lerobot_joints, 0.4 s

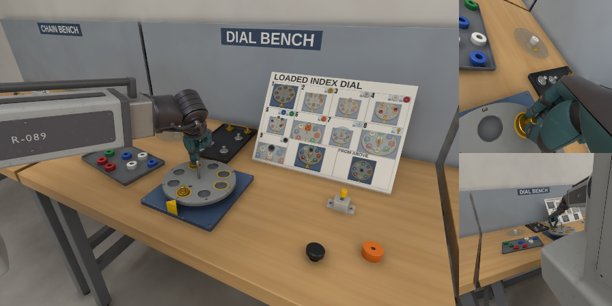R joints 23 82 31 34 -64 -66, 599 -126 68, 0 0 -100, 84 54 0, 2, tips 15 39 121, 24 58 122, 6 55 122, -8 29 64, -17 31 57. Torso joints 618. Base. Camera 41 -588 494, 74 45 -50, 50 -86 -3
{"j1.pos": 23.2, "j2.pos": 82.2, "j3.pos": 30.6, "j4.pos": 33.7, "j5.pos": -63.8, "j6.pos": -66.0, "grip.pos": 2, "thumb_x.pos": 14.9, "thumb_y.pos": 39.0, "thumb_z.pos": 121.2, "index_x.pos": 23.6, "index_y.pos": 58.2, "index_z.pos": 122.0, "middle_x.pos": 6.5, "middle_y.pos": 54.5, "middle_z.pos": 122.3, "ring_x.pos": -7.5, "ring_y.pos": 28.6, "ring_z.pos": 64.4, "little_x.pos": -16.6, "little_y.pos": 31.1, "little_z.pos": 56.5, "t1.pos": 617.6, "forward.pos": 0.0, "left.pos": 0.0, "turn_left.pos": 0.0}

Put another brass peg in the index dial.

{"j1.pos": 23.2, "j2.pos": 81.9, "j3.pos": 30.4, "j4.pos": 33.8, "j5.pos": -63.6, "j6.pos": -66.2, "grip.pos": 0, "thumb_x.pos": 15.6, "thumb_y.pos": 47.7, "thumb_z.pos": 117.9, "index_x.pos": 21.7, "index_y.pos": 50.5, "index_z.pos": 119.1, "middle_x.pos": 6.4, "middle_y.pos": 51.2, "middle_z.pos": 120.9, "ring_x.pos": -7.7, "ring_y.pos": 28.8, "ring_z.pos": 63.2, "little_x.pos": -16.1, "little_y.pos": 31.0, "little_z.pos": 57.7, "t1.pos": 617.6, "forward.pos": 0.1, "left.pos": 0.0, "turn_left.pos": 0.0}
